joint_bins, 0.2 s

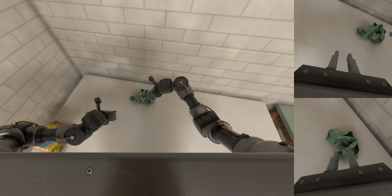R joints 33 6 -29 79 -65 -53 39, 576 -14 916, 33 44 -84, 85 -53 5, 27. L joints 32 46 -88 135 40 -88 48, 405 221 960, 56 0 -83, -1 -100 0, 27. Torso joints 889. Base. Head 0 57. Camera 120 0 1572, 54 0 -84, 0 -100 0

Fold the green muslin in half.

150 135 111 100 113 146 135 63 128 128 128 129 128 127 128 63 127 128 128 128 128 128
